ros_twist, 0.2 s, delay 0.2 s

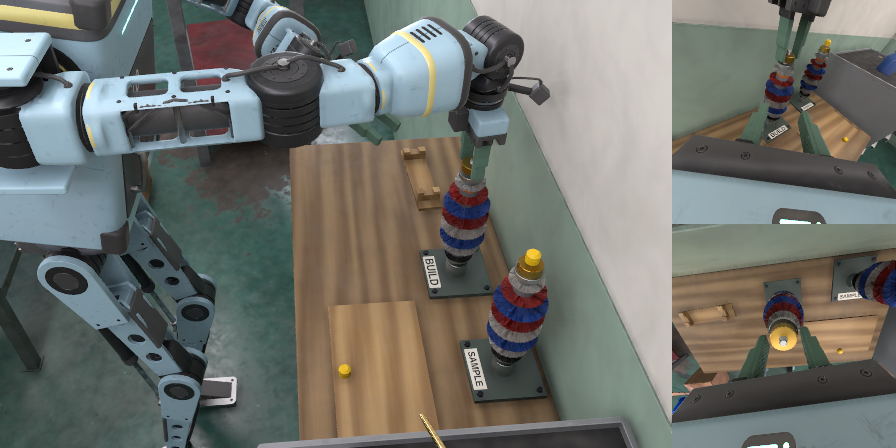R 629 -94 277, 0 0 -100, 18 -98 0, 44. L 493 18 260, 71 -63 -31, -66 -75 1, 43. Base. Camera 412 -938 971, -1 71 -70, 100 -1 -2

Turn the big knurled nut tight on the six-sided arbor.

right_twist: {linear: {x: 0.000, y: 0.000, z: 0.000}, angular: {x: 0.00, y: 0.00, z: 0.00}}
right_gripper: {position: 0.027}
left_twist: {linear: {x: 0.000, y: 0.000, z: 0.000}, angular: {x: 0.00, y: 0.00, z: 0.00}}
left_gripper: {position: 0.043}
cmd_vel: {linear: {x: 0.000, y: 0.000}, angular: {z: 0.00}}
